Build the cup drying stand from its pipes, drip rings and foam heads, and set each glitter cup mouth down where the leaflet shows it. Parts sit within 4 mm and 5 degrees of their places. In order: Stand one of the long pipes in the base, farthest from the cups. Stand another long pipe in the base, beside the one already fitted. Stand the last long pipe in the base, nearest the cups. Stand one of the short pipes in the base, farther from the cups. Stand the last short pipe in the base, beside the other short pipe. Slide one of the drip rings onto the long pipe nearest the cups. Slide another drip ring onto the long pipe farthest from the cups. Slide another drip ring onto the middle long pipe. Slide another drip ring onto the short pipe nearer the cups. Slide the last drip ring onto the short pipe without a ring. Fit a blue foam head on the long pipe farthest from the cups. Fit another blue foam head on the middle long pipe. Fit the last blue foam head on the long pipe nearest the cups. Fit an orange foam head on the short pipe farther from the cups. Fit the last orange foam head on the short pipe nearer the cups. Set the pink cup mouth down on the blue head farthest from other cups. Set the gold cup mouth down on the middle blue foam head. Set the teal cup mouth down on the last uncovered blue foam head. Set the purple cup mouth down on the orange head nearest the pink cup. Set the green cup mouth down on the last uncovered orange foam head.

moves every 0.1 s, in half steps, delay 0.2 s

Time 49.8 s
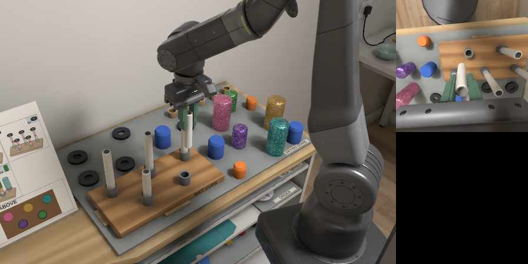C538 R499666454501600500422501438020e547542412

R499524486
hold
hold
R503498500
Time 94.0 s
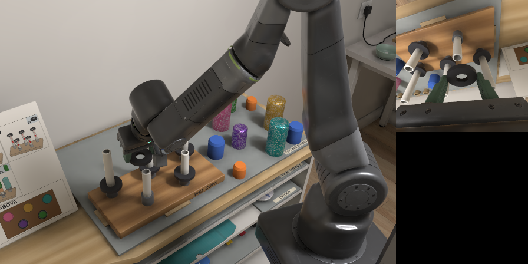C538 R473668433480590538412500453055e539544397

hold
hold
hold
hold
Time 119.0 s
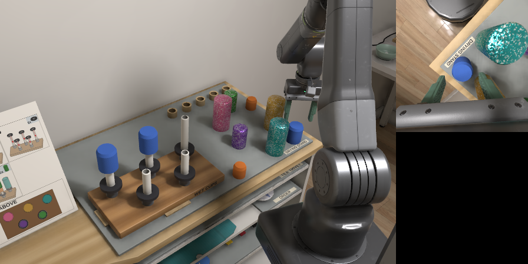C538 R585689505500600500400500503065e574553455

R498534496
R497552497
R498558499
R501550498
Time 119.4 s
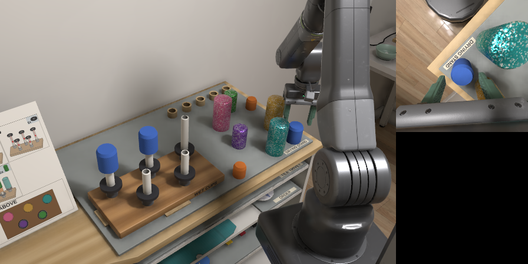C538 R585696505500600500400500503065e574557460

R501532498
R500516497
hold
hold
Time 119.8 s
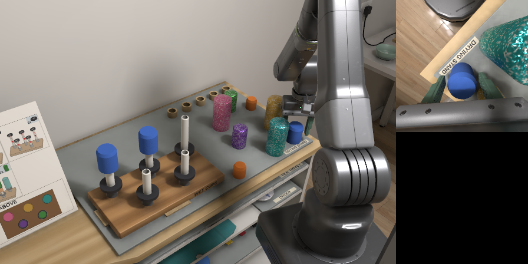C538 R585704505500600500400500503065e573562466

R498498499500500500482
hold
hold
hold
hold
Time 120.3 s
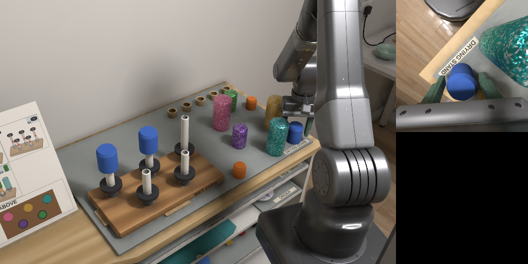C538 R585704505500600500400500503065e573562466

hold
R501496498
R501478498
R500456497
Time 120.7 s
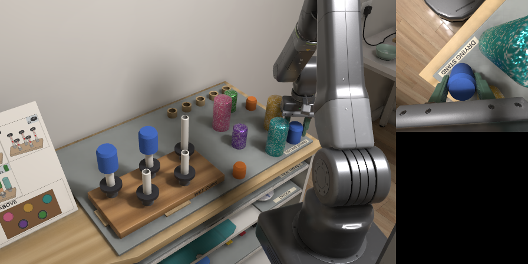C538 R585704505500600500400500503047e573562466

R500430497
R500410497
R493398496
R484400494
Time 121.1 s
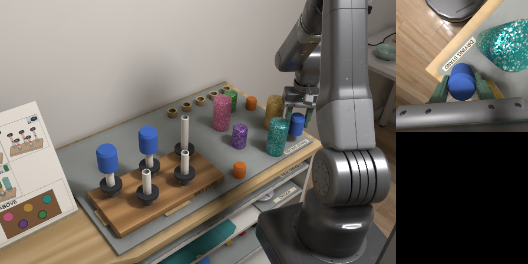C538 R585690505500600500400500503047e574554456

R465414489
R447432482
R425454477
R409470472
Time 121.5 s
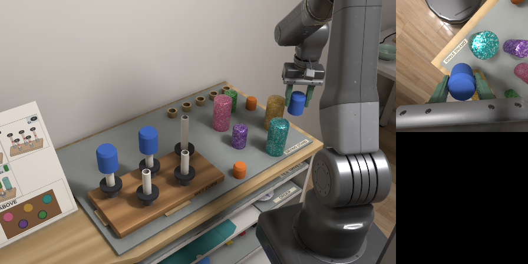C538 R578671503500600500400500503047e573545440

R401478470
R399480468
R399480468
R399480468
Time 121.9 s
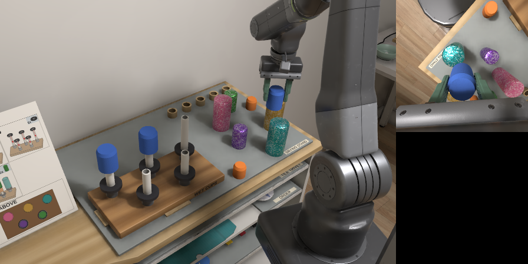C538 R558666497501600500400501504047e566542432

R399478468
R399478468
R399480471
R399480471
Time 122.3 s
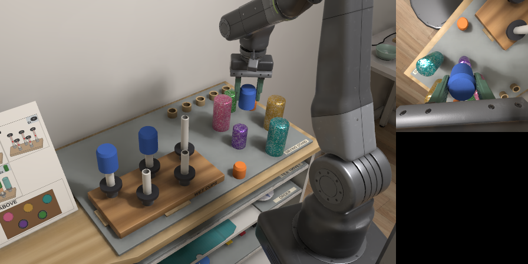C538 R536661491501600500400501504047e560542426

R399480471
R401480470
R404484472
R411488473
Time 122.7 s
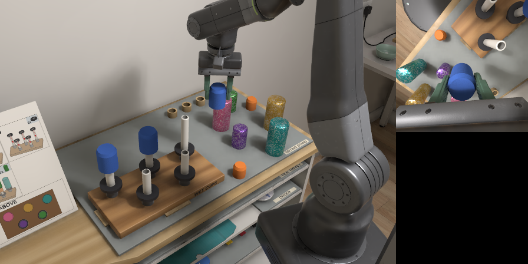C538 R514657485501600500400501504047e554542422

R430494478
R452498483
R476500491
R494498498
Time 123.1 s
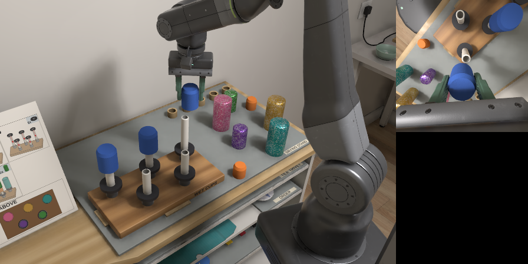C538 R498656480501600500400501504047e547544422

hold
hold
hold
hold
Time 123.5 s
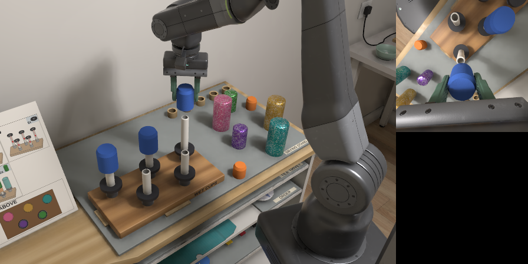C538 R497656480500600500400500503047e547544422

R504500498
R506500499
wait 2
R501498498
hold
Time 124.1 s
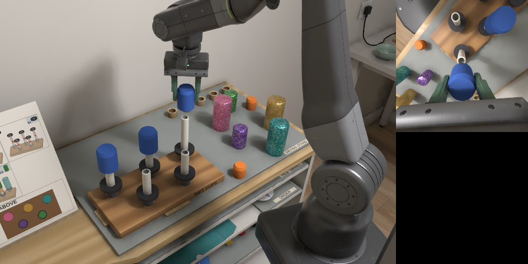C538 R498656480500600500400500503047e547544422

R502500488
R500502472
R500510466
R500522474
R502530488
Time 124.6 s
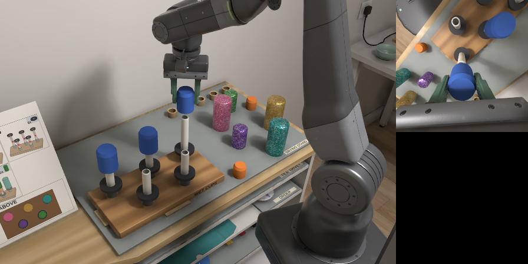C538 R498657475500600500400500503047e547543420

R501530496
R501538498
R504552498
R504558498
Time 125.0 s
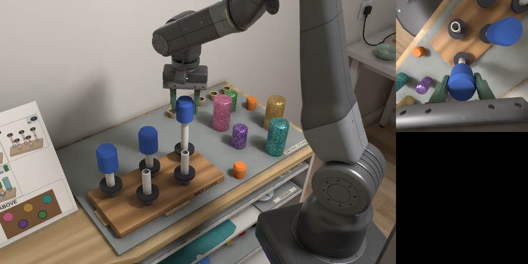C538 R497664474500600500400500503047e544545421

R501548498
R501530498
hold
R503500500500500500496
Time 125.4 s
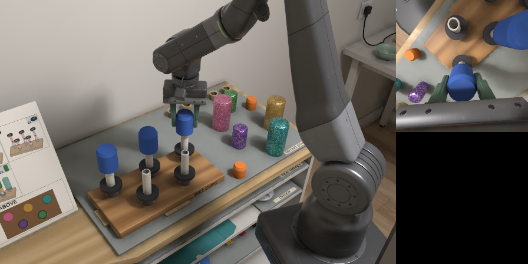C538 R497674474500600500400500503048e539548425

R503498500500500500509
hold
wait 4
R501500498500500500515
hold
